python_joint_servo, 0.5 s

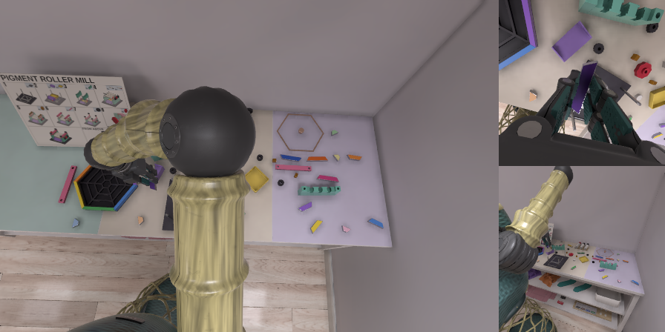R joints 125 -6 48 109 -64 -53 66, 580 141 145, 7 -20 -98, 39 -90 21, 18. Torso joints 691. Base. Camera 367 -207 1000, 36 2 -93, 19 -98 5
arm.servo_j([2.185, -0.098, 0.832, 1.895, -1.121, -0.932, 1.160])
arm.gripper.move(0.018)
torso.move(0.691)
base.move(0.000, 0.000, 0.000)

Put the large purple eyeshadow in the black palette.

arm.servo_j([2.090, -0.284, 0.897, 1.661, -1.140, -1.039, 1.041])
arm.gripper.move(0.008)
